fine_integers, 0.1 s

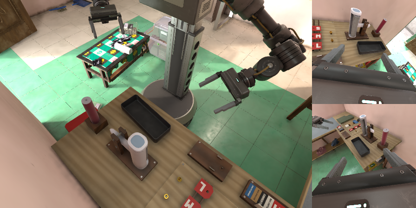R 441 -66 282, 46 76 -45, 87 -50 4, 110. L 420 440 225, 74 -50 -44, -51 -85 11, 110. Base. Camera 867 540 736, -47 -36 -81, -64 77 2
44119,-6566,28248,-19977,-11878,-12552,11000,41985,44019,22515,23292,-5536,13897,11000,0,0,0

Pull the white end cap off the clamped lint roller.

44027,-6608,28237,-19972,-11877,-12560,11000,41989,44001,22546,23292,-5539,13901,11000,46,0,55
